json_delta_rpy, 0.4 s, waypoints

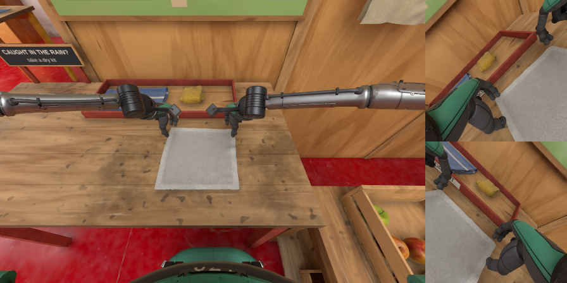R 537 -69 880, 1 1 -100, 99 15 1, 44, tips 15 17 124, 24 77 125, 7 77 125, -10 40 66, -21 39 59. L 538 158 878, -1 0 -100, -98 22 1, 45, tips 15 -17 124, 24 -77 126, 6 -77 125, -10 -40 66, -21 -39 60. Base. Head 0 46. Camera 119 0 1320, 63 0 -78, 0 -100 0

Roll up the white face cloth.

{"right": {"position": {"x": 5.9, "y": 8.5, "z": -44.9}, "rotation": {"roll": 0.0, "pitch": 0.2, "yaw": -2.9}, "thumb": {"thumb_x": 0.2, "thumb_y": 0.2, "thumb_z": 0.0}, "index": {"index_x": 0.0, "index_y": -0.5, "index_z": 0.0}, "ring": {"ring_x": 0.0, "ring_y": -0.1, "ring_z": -0.5}, "little": {"little_x": 0.3, "little_y": 0.0, "little_z": 0.0}}, "left": {"position": {"x": 12.4, "y": -14.0, "z": -44.8}, "rotation": {"roll": 0.0, "pitch": 0.0, "yaw": -1.0}, "thumb": {"thumb_x": 0.1, "thumb_y": 0.7, "thumb_z": 0.0}, "index": {"index_x": 0.0, "index_y": 0.1, "index_z": 0.0}, "middle": {"middle_x": -0.1, "middle_y": 0.6, "middle_z": 0.2}, "ring": {"ring_x": -0.1, "ring_y": 0.0, "ring_z": -0.2}, "little": {"little_x": 0.2, "little_y": 0.0, "little_z": 0.1}}, "base": {"forward": 0.1, "left": -0.2, "turn_left": 0.0}, "head": {"pan": 1.0, "tilt": -0.3}}
